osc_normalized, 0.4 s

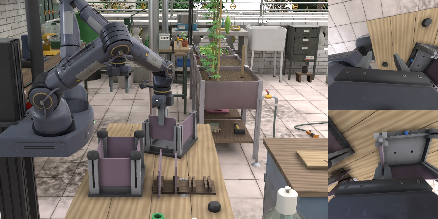R 475 -41 143, -1 1 -100, 36 93 0, 4. L 272 241 207, 0 0 -100, 97 -26 0, 66. Base. Camera 486 -1600 673, 0 96 -29, 100 0 0

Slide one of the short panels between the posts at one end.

[-0.001, 0.000, -0.174, -0.002, -0.008, -0.003, 0.99, 0.000, 0.000, 0.000, 0.000, 0.000, 0.000, -0.19, 0.000, 0.000, 0.000]
